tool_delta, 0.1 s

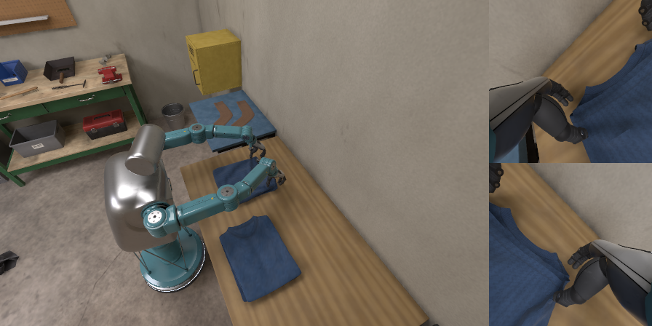R 153 1076 799, -18 98 -8, 90 20 39, 63, tips 15 8 124, 21 86 125, 4 85 125. L 60 1075 1015, -19 98 -8, -90 -21 -39, 62, tips 15 -8 124, 21 -86 125, 4 -85 125. Base. Camera 1924, -1 75 67, 100 2 0

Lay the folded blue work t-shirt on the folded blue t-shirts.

R500504500498500500501t500500500i500500500m500500500 L499496499504500500501t500501500i500500500m500500500
